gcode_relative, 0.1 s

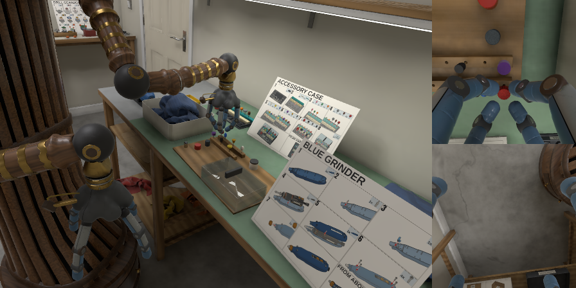R 503 -304 56, 0 0 -100, 0 100 0, 195, tips 0 -110 179, 109 0 179, 0 109 179, -109 0 179. L 569 402 73, 0 0 -100, -99 -12 0, 26, tips 0 23 178, 23 0 178, 0 -22 179, -23 0 179. Base. Camera 903 -734 663, -26 83 -50, 94 34 7

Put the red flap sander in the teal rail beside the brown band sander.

T2 G91 G1 X0.3 Y-0.8 Z-3.8
